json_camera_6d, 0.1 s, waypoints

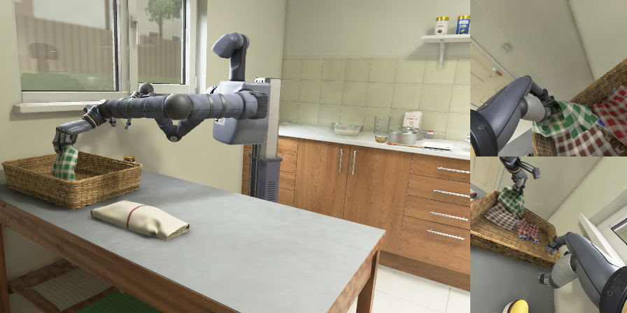R -539 -148 1672, -21 98 2, -67 -13 -73, 50, tips 15 14 124, 23 79 125, 7 79 125, -10 40 66, -22 39 59. L -622 -17 1272, -33 94 5, 62 18 77, 0, tips 14 -35 125, 25 -49 125, 6 -50 126, -10 -43 56, -22 -42 51. Base. Camera 463, 4 -98 -21
{"right": {"position": [-0.539, -0.148, 1.672], "rotation": [0.709, 0.170, -0.684, -0.672, -0.132, -0.729], "gripper": 0.050, "thumb": [0.015, 0.014, 0.124], "index": [0.023, 0.079, 0.125], "middle": [0.007, 0.079, 0.125], "ring": [-0.010, 0.040, 0.066], "little": [-0.022, 0.039, 0.059]}, "left": {"position": [-0.622, -0.017, 1.272], "rotation": [-0.710, -0.289, 0.642, 0.619, 0.176, 0.765], "gripper": 0.000, "thumb": [0.014, -0.035, 0.125], "index": [0.025, -0.049, 0.125], "middle": [0.006, -0.050, 0.126], "ring": [-0.010, -0.043, 0.056], "little": [-0.022, -0.042, 0.051]}, "base": [0.000, 0.000, 0.000]}

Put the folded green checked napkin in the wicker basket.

{"right": {"position": [-0.539, -0.148, 1.672], "rotation": [0.705, 0.173, -0.688, -0.676, -0.133, -0.725], "gripper": 0.050, "thumb": [0.015, 0.014, 0.124], "index": [0.023, 0.079, 0.125], "middle": [0.007, 0.080, 0.125], "ring": [-0.011, 0.040, 0.066], "little": [-0.021, 0.039, 0.059]}, "left": {"position": [-0.636, -0.006, 1.266], "rotation": [-0.731, -0.298, 0.614, 0.527, 0.324, 0.785], "gripper": 0.000, "thumb": [0.020, -0.078, 0.103], "index": [0.016, -0.029, 0.115], "middle": [0.004, -0.031, 0.114], "ring": [-0.010, -0.042, 0.056], "little": [-0.021, -0.041, 0.052]}, "base": [0.000, 0.000, -0.001]}
